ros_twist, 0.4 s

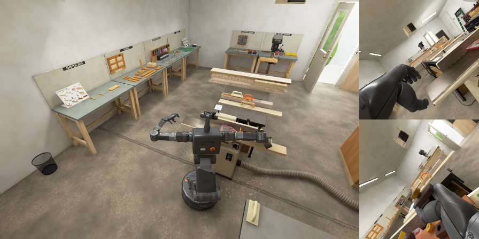R 236 -654 1007, 72 69 13, 68 -73 7, 0, tips 13 44 121, 21 47 124, 4 44 123, -13 46 121, -29 57 108. L 488 304 1013, 43 -44 -78, -55 56 -62, 57, tips 15 -11 124, 21 -83 125, 4 -83 125, -13 -84 121, -27 -85 109. Base. Camera -1249 298 2289, 80 -1 -59, -2 -100 -1

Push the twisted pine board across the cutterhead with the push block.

right_twist: {linear: {x: -0.016, y: -0.031, z: -0.005}, angular: {x: 0.00, y: 0.00, z: 0.00}}
right_gripper: {position: 0.000}
right_thumb: {thumb_x: 0.000, thumb_y: 0.000, thumb_z: 0.000}
right_index: {index_x: 0.000, index_y: 0.000, index_z: 0.000}
right_middle: {middle_x: 0.000, middle_y: 0.000, middle_z: 0.000}
right_ring: {ring_x: 0.000, ring_y: 0.000, ring_z: 0.000}
right_little: {little_x: 0.000, little_y: 0.000, little_z: 0.000}
left_twist: {linear: {x: 0.000, y: 0.000, z: 0.000}, angular: {x: 0.00, y: 0.00, z: 0.00}}
left_gripper: {position: 0.057}
left_thumb: {thumb_x: 0.000, thumb_y: 0.000, thumb_z: 0.000}
left_index: {index_x: 0.000, index_y: 0.000, index_z: 0.000}
left_middle: {middle_x: 0.000, middle_y: 0.000, middle_z: 0.000}
left_ring: {ring_x: 0.000, ring_y: 0.000, ring_z: 0.000}
left_little: {little_x: 0.000, little_y: 0.000, little_z: 0.000}
cmd_vel: {linear: {x: 0.000, y: 0.000}, angular: {z: 0.000}}
